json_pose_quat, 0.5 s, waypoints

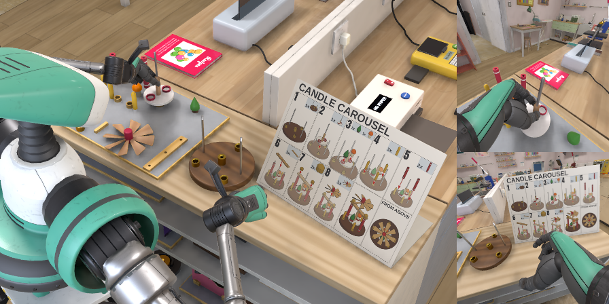R 423 -106 123, 18 65 -74, 97 -26 1, 51, tips 15 1 124, 15 92 126, 6 44 74, -10 40 66, -21 39 60. L 556 428 104, 61 -20 -77, -30 -95 1, 1, tips 14 -34 124, 18 -56 126, 6 -44 69, -10 -40 61, -21 -40 55. Base. Camera -289 -935 1277, 47 57 -68, 77 -64 -1
{"right": {"position": [0.423, -0.106, 0.123], "rotation": [0.215, -0.740, -0.569, -0.288], "gripper": 0.051, "thumb": [0.015, 0.001, 0.124], "index": [0.015, 0.092, 0.126], "middle": [0.006, 0.044, 0.074], "ring": [-0.010, 0.040, 0.066], "little": [-0.021, 0.039, 0.060]}, "left": {"position": [0.556, 0.428, 0.104], "rotation": [0.055, 0.929, -0.141, 0.338], "gripper": 0.001, "thumb": [0.014, -0.034, 0.124], "index": [0.018, -0.056, 0.126], "middle": [0.006, -0.044, 0.069], "ring": [-0.010, -0.040, 0.061], "little": [-0.021, -0.040, 0.055]}, "base": [0.000, 0.000, 0.000]}

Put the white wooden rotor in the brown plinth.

{"right": {"position": [0.423, -0.106, 0.124], "middle": [0.006, 0.044, 0.075], "ring": [-0.010, 0.039, 0.066]}, "left": {"position": [0.556, 0.430, 0.138], "rotation": [0.054, 0.929, -0.141, 0.338], "gripper": 0.000, "thumb": [0.019, -0.059, 0.114], "index": [0.022, -0.029, 0.113], "middle": [0.006, -0.044, 0.064], "ring": [-0.010, -0.041, 0.058], "little": [-0.021, -0.040, 0.052]}}
